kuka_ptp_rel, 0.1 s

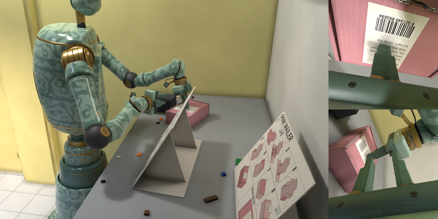R joints 20 48 -52 131 -6 -26 148, 425 -62 961, 69 70 -15, 11 11 99, 30. L joints 47 -8 -29 78 59 -122 34, 558 -1 887, 21 -20 -96, 68 73 0, 0. Torso joints 327. Base. Camera 229 -1429 1495, 13 91 -39, 99 -15 -1

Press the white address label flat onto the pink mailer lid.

R: PTP_REL {A1 -0.02, A2 -0.19, A3 -0.07, A4 -0.15, A5 -0.07, A6 0.00, A7 -0.08}
L: PTP_REL {A1 -1.92, A2 0.69, A3 0.75, A4 3.62, A5 1.42, A6 -3.01, A7 1.44}
L: GRIP(0.4)
